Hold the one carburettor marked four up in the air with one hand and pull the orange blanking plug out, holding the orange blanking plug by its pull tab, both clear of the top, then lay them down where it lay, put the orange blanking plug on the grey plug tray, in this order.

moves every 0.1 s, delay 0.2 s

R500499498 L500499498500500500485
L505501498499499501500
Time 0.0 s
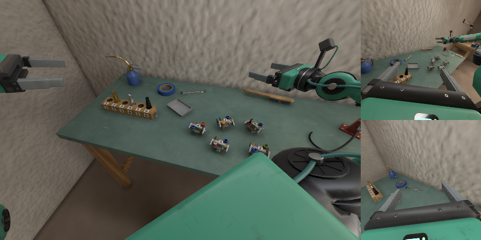C547 R577561373454521586588495548110e642521245 L421546336585523547548499412110e374608255

L513505499498498502500
L525510499496497505500
L536514499493495507500
L543517498492494508500
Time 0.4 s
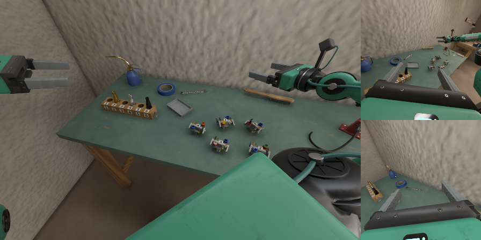C547 R578561372454521586588495548110e643522245 L425547336584526548550498413095e374608255

L546519498492493508500e507496511
L547519498491493509500e508494515
L548519498491493509500e510490519
L548520498491493509500e513489522
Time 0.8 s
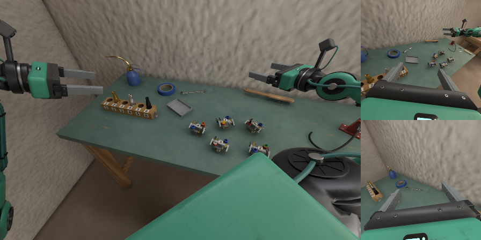C547 R577561372454521586588495548110e642521245 L446556336574544551559494420095e377606260

L548521498491493509500
L547521498491493510500
L547521498491493509500
L547521498491494509500
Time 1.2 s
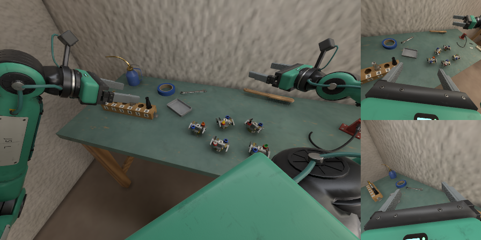C547 R577561372454521586588495548110e642521245 L464564336563558552567492426095e381602267

L547522498491494509500
L546523498491493509500e536487529
L545525499491493509500e538489527
L545526500491493509500e542488526
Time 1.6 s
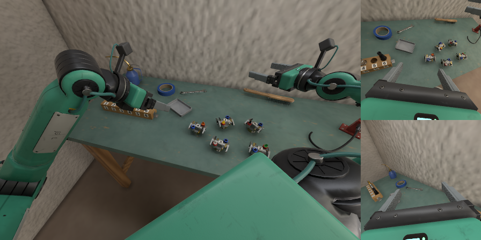C547 R577561372454521586588495548110e642521245 L486575336548574548576493435095e395594281

L543527501491493510500e541490523
L541529501491493509500e536482521
L538531502491494509500e528476518
L530530504493494508500e522471515
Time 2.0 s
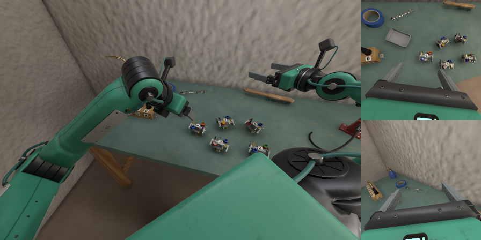C547 R577561372454521586588495548110e642521245 L504587337532585541583496444095e411589291

R499498499 L522528505494495506500e521480511
L514523504495496505500
L507518503496497503500
L503510502
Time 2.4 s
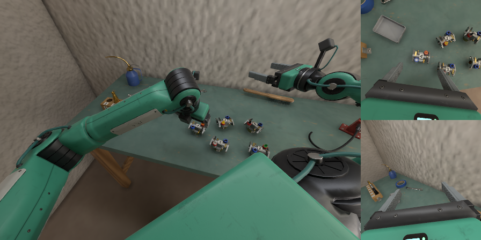C547 R577561372454521586588495548110e642520245 L514599339520592534587500451095e420581296

L501504500499500501500
hold
hold
L499499499
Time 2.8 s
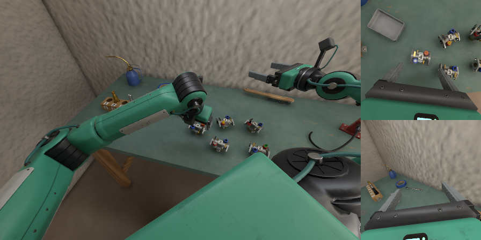C547 R577560372454521586588495548110e642520245 L515602340518593533588500452095e422582296

hold
hold
L499498498
L499498497
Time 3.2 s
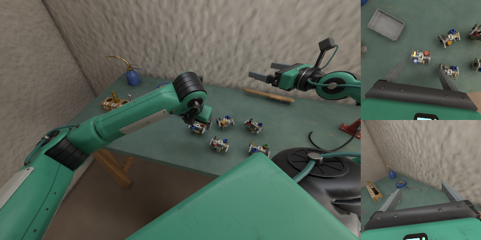C547 R577560372454521586588495548110e642521245 L515602340518593533588500452095e422581296

hold
hold
L499501500
L500508502
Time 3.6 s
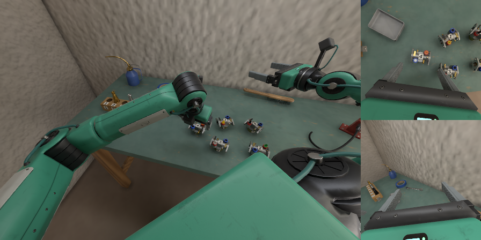C547 R577560372454521586588495548110e642521245 L515602339518593533588500452095e421581296

L501516505
L503524508
L504528509501499500500
L505527508
